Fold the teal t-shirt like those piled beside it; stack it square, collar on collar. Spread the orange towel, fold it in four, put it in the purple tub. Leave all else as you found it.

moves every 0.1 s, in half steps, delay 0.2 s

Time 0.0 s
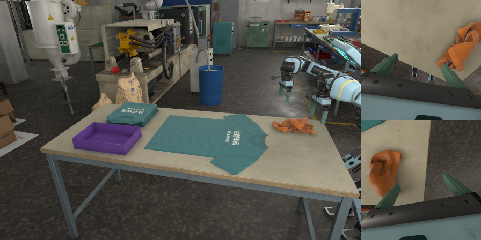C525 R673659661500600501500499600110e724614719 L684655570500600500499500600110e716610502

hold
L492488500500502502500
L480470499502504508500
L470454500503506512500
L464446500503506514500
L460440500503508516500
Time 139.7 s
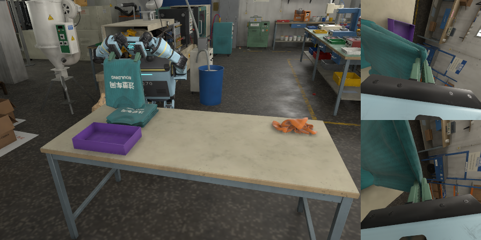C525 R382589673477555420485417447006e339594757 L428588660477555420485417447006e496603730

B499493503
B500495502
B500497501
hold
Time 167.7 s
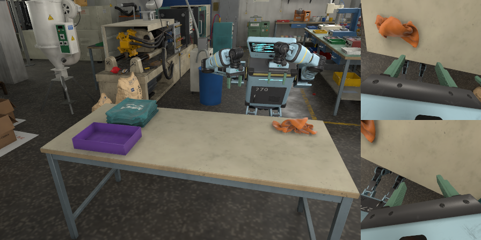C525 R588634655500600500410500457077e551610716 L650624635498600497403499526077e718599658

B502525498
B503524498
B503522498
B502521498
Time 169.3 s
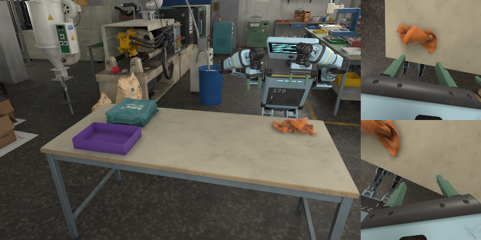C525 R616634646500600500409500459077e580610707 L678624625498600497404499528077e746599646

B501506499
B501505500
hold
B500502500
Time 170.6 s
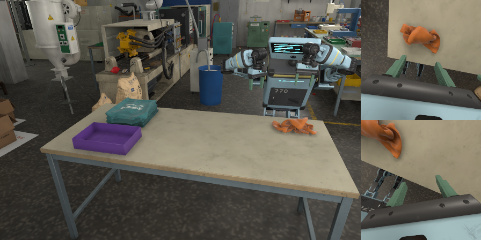C525 R620634645500600500407500463073e583609706 L690625625491600496403492523072e767602640

R518514499500512498500 L576522510503484522497
R522520499500512498500 L574524508503484524500
R524524497500514498495 L568526505503482524496e609540518
R524526497500514498500 L556528503501480524500
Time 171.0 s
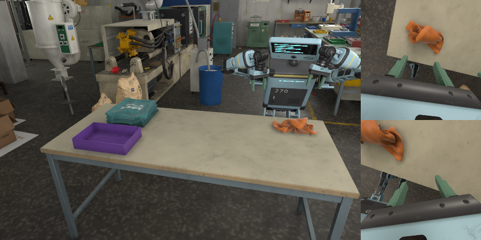C525 R624638645502600500404501472070e583610705 L709630628473596494404473510066e792611640

R526530497500514498497 L548530500501480526497
R530534496500516498500 L542534498503482526500
R532536496500516498497 L534536496503482526496
R532538496500514498500 L526536495501480526500
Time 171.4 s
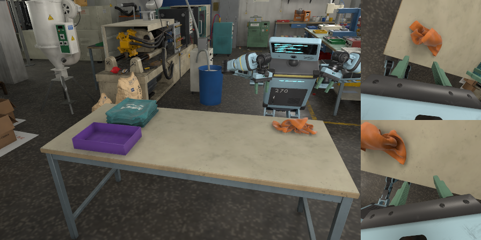C525 R630644644503600499401503484062e584612703 L720637628456589489411455496059e813620646

R532542496500514498497 L518536497501480528497
R532542496500514498500 L512536497501482528500
R534544496500516498500e505508490 L508538496501482526497
R534544496500516496500 L500538496501486520500
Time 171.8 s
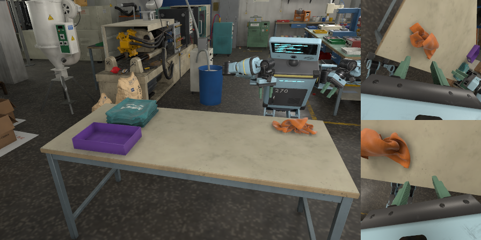C525 R637652644504600499400504493056e585615700 L724644627442580483422440485052e827630654

R534544494500518496495 L494540496501490514500
R536552494500520496500 L480544491502494508500
R536558494500520496500 L469546488500498502497
R536564494500520494500 L457546486500500500500e471510470
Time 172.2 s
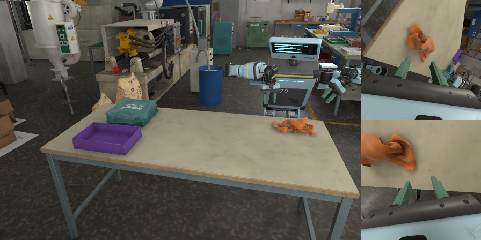C525 R644662643506600499400506507051e587618697 L724653626434571477433430477049e831635658

R536562494500520494497 L451544483e464506466
R534560494500518496500 L449542483e458514464
R530554494500516496500 L453538484e462516468
R520532497 L470524490
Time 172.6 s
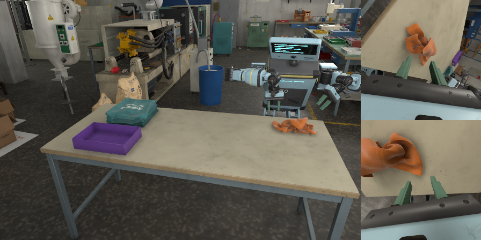C525 R652675641509600498403509522048e589624692 L714663623433571477433429477046e823638651

R506510500
hold
hold
R500504500 L498500498500502506500
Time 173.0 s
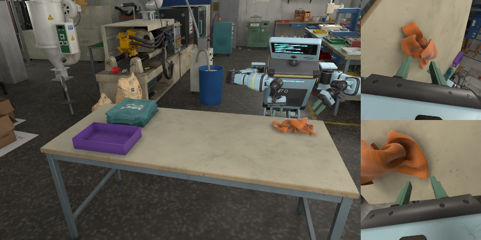C525 R656681641510599497404510527048e590626691 L709667621433571477433430477046e820639648

R500508500 L496502498497506512500
R500510500 L496504498495508516500
R500510498 L494502498495510518500
R500512500 L492504496495510518500
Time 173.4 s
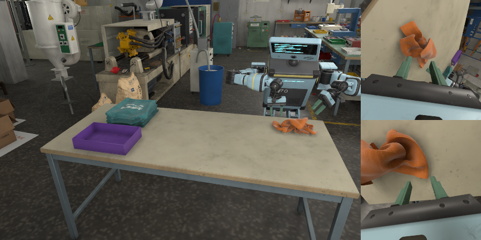C525 R656682641510599497404511527048e590627691 L708667621429567478436425480046e822641650

R500514500 L490506495497510518500
R500514500 L490506493497512520500
R500514500 L488508493495512520500
R502516500 L486510493495508516500
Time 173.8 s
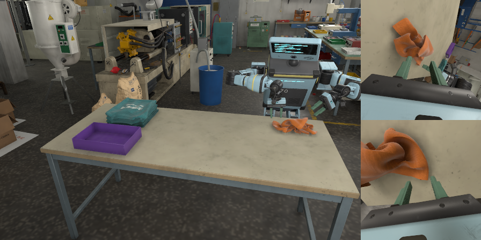C525 R656686641510599497404511527048e590628691 L706669620418554483447416488046e824646652

R500518500498502500500e500502500 L484512493497504510500
R500520500 L478514495
R500518500500500500500 L472516497
R500518500 L466518496500502500500
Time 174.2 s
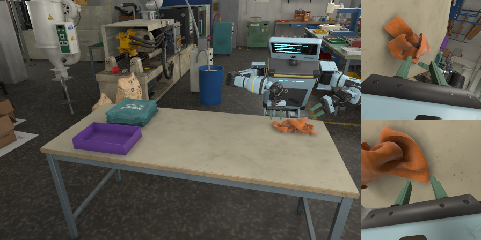C525 R656689641510599496404511527048e590629691 L703671619413547485454412492046e823649652

R500518498 L464518496
R500518500 L466516496500500500500
R500516500 L470514496
L482508497
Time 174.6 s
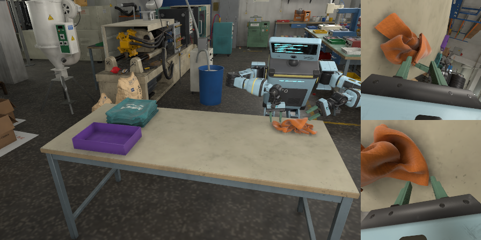C525 R656693641510599497404511527048e590631690 L696675618413547486454412493046e816652647

hold
R500500500
hold
hold
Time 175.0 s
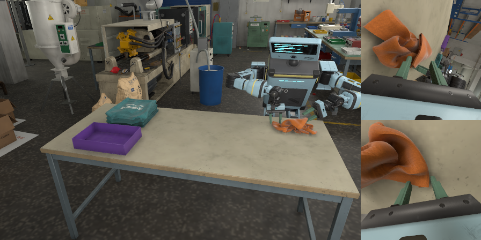C525 R656694641510599497404511527048e590632690 L693676617413547486454412493046e814653646

L500500500500500500476
hold
hold
hold
L500500500500500500478
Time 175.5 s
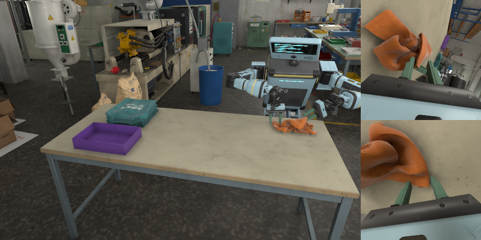C525 R656695641510599497404511527048e590632690 L693676617413547486454412493022e814653646

hold
hold
hold
hold
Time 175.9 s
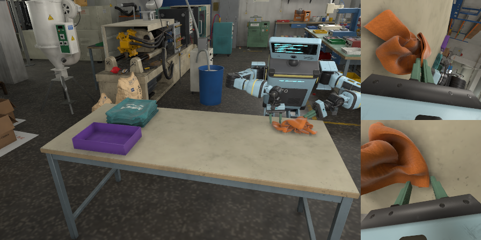C525 R656695641510599497404511527048e590632690 L693676617413547486454412493004e814653646

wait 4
R500504500
R500506500
R500506500
R502506500
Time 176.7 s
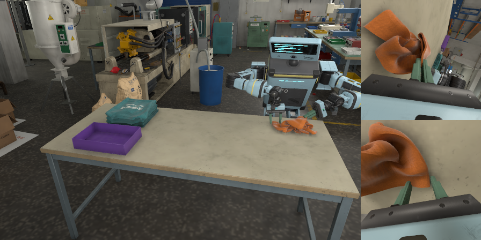C525 R656695641510599497404511527048e590632690 L693676617413547486454412492004e814653646

R502506500
R500506500
R500506500
R500506500500500500490
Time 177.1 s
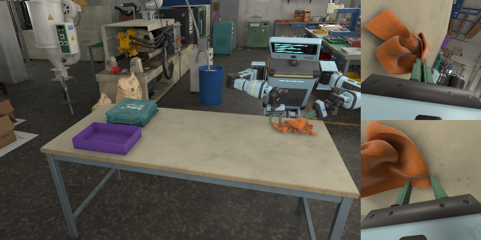C525 R656696641510599497404511527048e590633690 L693676617413547486454412493004e814653646

hold
hold
L500500500
R502506500500500500492
hold
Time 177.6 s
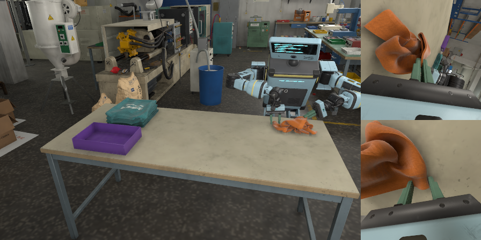C525 R656696641510599497404510527038e590633690 L693676617413547486454412492004e814653646

R502504500
hold
R500504500500500498491
hold
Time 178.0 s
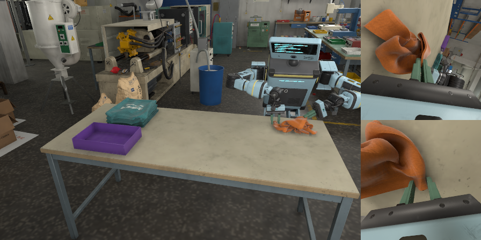C525 R656696641509600497404510527031e590633690 L693676617413547486454412492004e814653646

R498506500
hold
R498506500500500502491
hold
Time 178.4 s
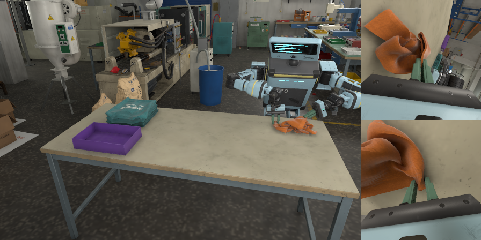C525 R657696641511599497404511527022e590633690 L693676617413547486454412492004e814653646

hold
hold
R498508502502502500492
R498506502502502500492
R496506502502500502494
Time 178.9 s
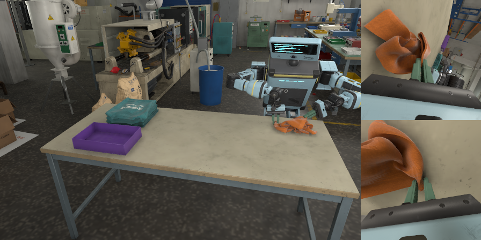C525 R657696640510599496404511527013e590633690 L693676617413547486454412492004e814653646

R496508500502500502494
R496508500502500502494
R496506502
hold
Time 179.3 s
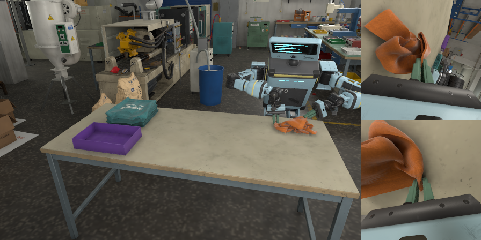C525 R657696641511599497404511527012e590633690 L693676617413547486454412493004e814653646

hold
R494490500500502500500 L500488500502498500500e502488498
R492472498500502496500 L502474500506496498500e500480496
R492460498498502494500 L502466500506496496500e500478496
R492454496498500492500 L502464498506496498500
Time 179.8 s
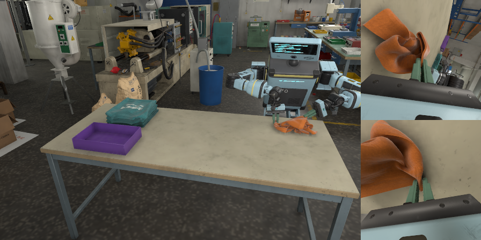C525 R656693640512599496405513527011e589632691 L693674617413547486454412490004e814651646

R494452496498500492500 L504462498508496498500
R494448494499502490500 L504462498510496499500
R492446492495502490500 L504460498512494497500
R491444489493500488500 L502458496514492497500
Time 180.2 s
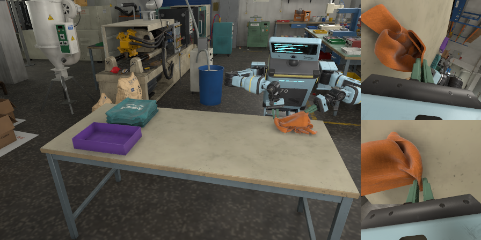C525 R655681639520598494406521528011e587629694 L693665617414550486453414482004e814647645

R491442488491500486500 L502456494516490499500
R489442485491500486500e485486519 L504458494516490499500
R489440483491500486500e489484517 L504456494516490497500e498486496
R487438481491502486500e491486516 L502454492516490497500e492468494
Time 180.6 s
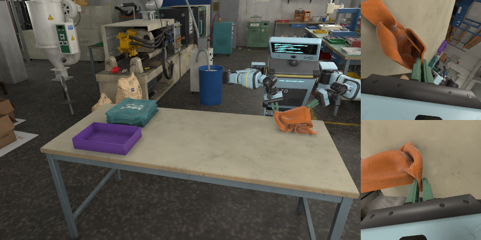C525 R653670636529595488408531526011e584627698 L694656616416552486453417471004e813642644

R487440481491502486500e491488516 L502456492518490497500
R487436481491500486500 L502452492518488497500
R489436483491500486500 L502452492516488497500
R491436484489502485500 L500452492514490499500
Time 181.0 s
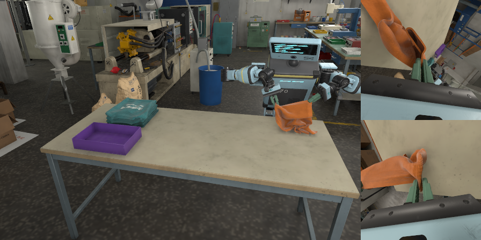C525 R650655632540589481413544523011e582624701 L694645615418556487455423455004e810636642

R491436484489502489500 L500452492512490501500
R491436484486502493500 L501452490508490500500
R491438486486504495500 L501452490506490500500
R491438486486504493500e500480508 L500450492508490500500
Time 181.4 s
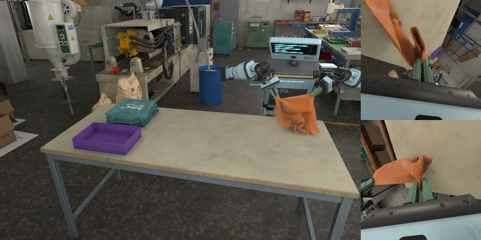C525 R649642629546585474417552520010e581622702 L694636613419557486458427447004e807631641

R491440486486504493500e499476510 L500450492508490500500
R491440488486504495500e502482504 L501452490506490500500
R493444490488504495500e502484504 L500456492506492500500
R493446490488504495500 L500458492506492502500
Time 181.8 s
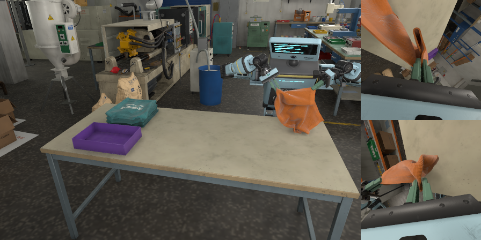C525 R648629626549579465420557516010e582618704 L693625611420557483462429440004e804625640

R493446490488502495500 L500458492506490500500
R495450490490502495500 L500460492504492500500
R495456490490504495500 L500462492504492500500
R496460492490504495500 L500468492504494500500
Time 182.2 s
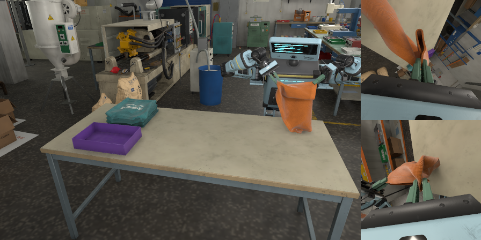C525 R647618623552574458422562513010e582615704 L693616610420557481466432435004e801620640

R496476496 L500482494502496500500
R496492498 L502494496
hold
hold
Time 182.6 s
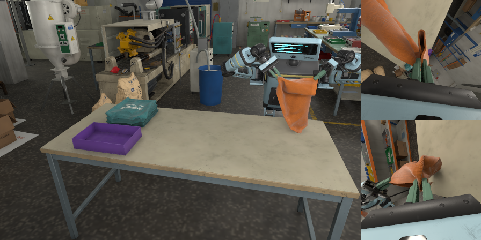C525 R646612622553571454424564511010e583614704 L692611609420557480468433433004e800618640

R498500500
hold
hold
hold
